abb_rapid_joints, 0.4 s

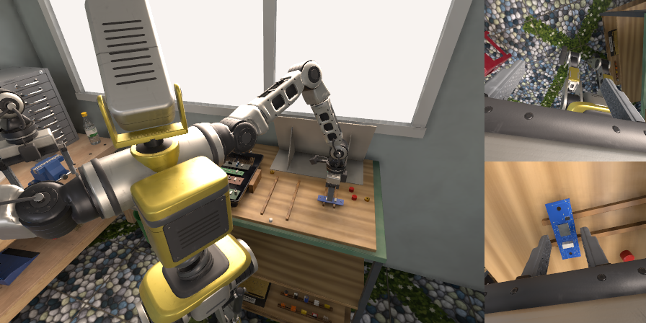R joints -12 113 -99 98 -126 -26 4, -35 -596 60, 0 0 -100, 53 -85 0, 43. L joints 119 65 -86 130 -61 104 -110, 290 230 370, 0 0 -100, 0 -100 0, 110. Torso joints 454. Base. Camera -480 136 768, 68 -48 -56, -60 -80 -5
T_ROB_R: MoveAbsJ [-12.2,112.6,-99.3,97.6,-126.2,-26.4,3.5], vmax, fine, tool0;
T_ROB_R: g_MoveTo 43.3;
T_ROB_L: MoveAbsJ [118.6,64.8,-85.9,130.2,-60.8,104.2,-110.3], vmax, fine, tool0;
T_ROB_L: g_MoveTo 110.0;
Set_torso [454.2];
Set_base [0.0,0.0,0.0];

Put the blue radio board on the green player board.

T_ROB_R: MoveAbsJ [-11.2,108.5,-99.0,94.9,-124.6,-24.5,2.2], vmax, fine, tool0;
